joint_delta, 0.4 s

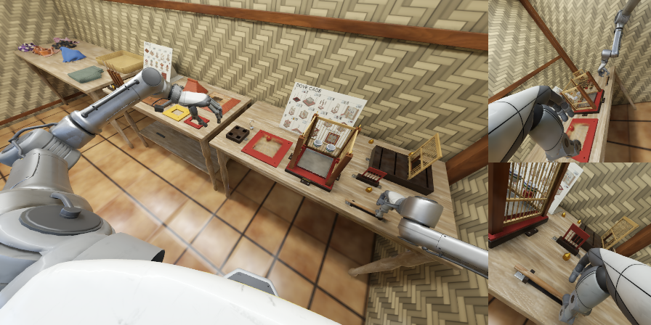R joints 35 71 -76 101 16 -44 93, 600 -439 55, 0 0 -100, 96 -27 0, 13, tips 16 30 122, 18 72 123, 7 47 80, -11 43 71. L joints 31 70 -18 104 112 -58 -40, 621 326 327, 15 -31 -94, -40 85 -34, 44, tips 14 -20 134, 25 -81 136, 6 -81 135, -11 -82 131. Torso joints 821. Base. Camera 129 24 735, 61 20 -77, 31 -95 0

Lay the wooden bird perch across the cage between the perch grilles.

R479465506459475509509500t500500500i500500500m500501500r500500500 L500500500500500500500501t500499500i500500500m500500500r500499500
